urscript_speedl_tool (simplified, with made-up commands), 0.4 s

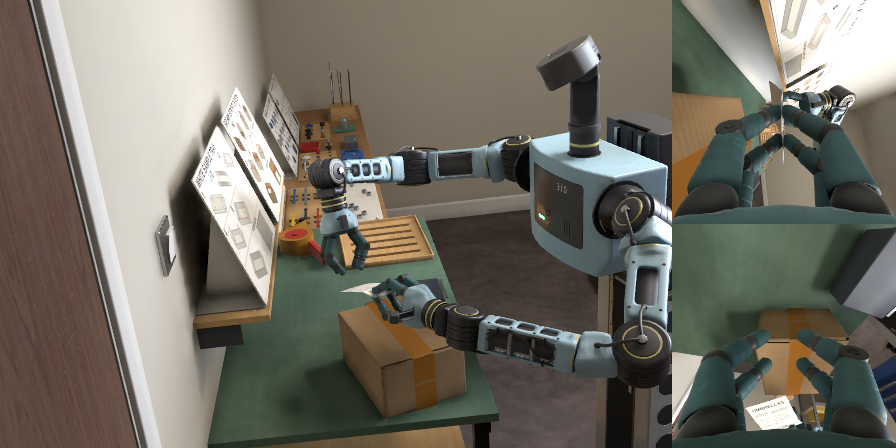R -51 753 1627, 12 96 -26, 94 -2 35, 28, tips 18 -22 131, 19 22 131, -19 22 131, -19 -22 131. L 23 725 1424, -63 -1 78, 16 -98 11, 0, tips 19 4 131, 19 -8 131, -19 -6 131, -19 6 130. Base. Camera 1756, -4 37 93, 99 11 0

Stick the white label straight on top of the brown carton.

right: speedl(in_tool([-0.122, -0.023, -0.012, 0.06, 0.52, 0.05]), a=5)
right: rq_move(192)
right: set_thumb([0.000, 0.000, 0.000])
right: set_index([0.000, 0.000, 0.000])
right: set_middle([0.000, 0.000, 0.000])
right: set_ring([0.000, 0.000, 0.000])
left: speedl(in_tool([0.029, -0.044, -0.016, 0.44, -0.67, -0.32]), a=5)
left: rq_move(255)
left: set_thumb([0.000, 0.000, 0.000])
left: set_index([0.000, 0.000, 0.000])
left: set_middle([0.000, 0.000, 0.000])
left: set_ring([0.000, 0.000, 0.000])
set_base([0.000, 0.000, 0.000])
